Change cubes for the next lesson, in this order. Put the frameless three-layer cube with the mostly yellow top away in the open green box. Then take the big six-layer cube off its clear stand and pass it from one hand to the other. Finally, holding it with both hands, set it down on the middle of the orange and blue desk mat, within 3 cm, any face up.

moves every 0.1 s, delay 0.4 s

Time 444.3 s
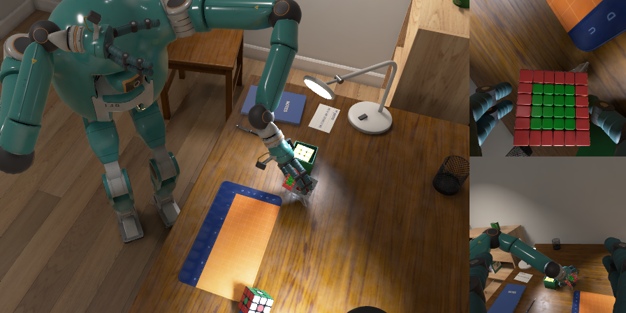C550 R454661466600508500499512401126t500425646i512574647m488574647e369713427 L552769450549578462466558574083t500551645i512450647m488450647e539683531

Lt500497500i500501500m500501500
Lt500491499i500501499m500501499
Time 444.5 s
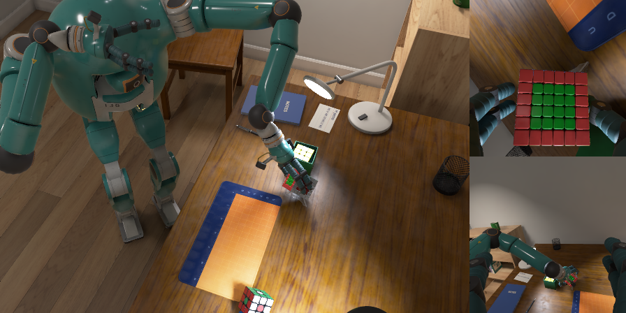C550 R454661466600508500499512401126t500425646i512574647m488574647e369713427 L552769450549578462466558574067t500542646i512459647m488458647e539683531

Lt500484498i500501499m500501499
Li500504499m500504499
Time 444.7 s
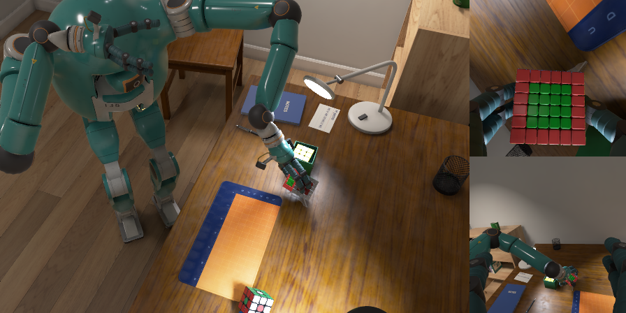C550 R454661466600508500499512401126t500425646i512574647m488574647e369713427 L552769450549578462466558574062t500541646i512462647m488462647e539683531

Li500508499m500508499
Li500510499m500510499
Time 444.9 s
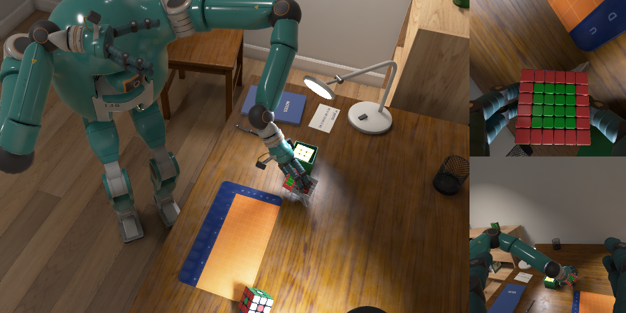C550 R454661466600508500499512401126t500425646i512574647m488574647e369713427 L552769449549578462466558574062t500544646i512465647m488464647e539683531

hold
Li500509499m500509499
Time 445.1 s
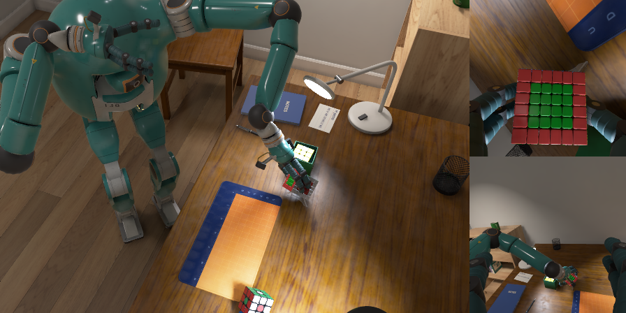C550 R454661466600508500499512401126t500425646i512574647m488574647e369713427 L552769450549578462466558574060t500539645i512462647m488462647e539683531

hold
hold
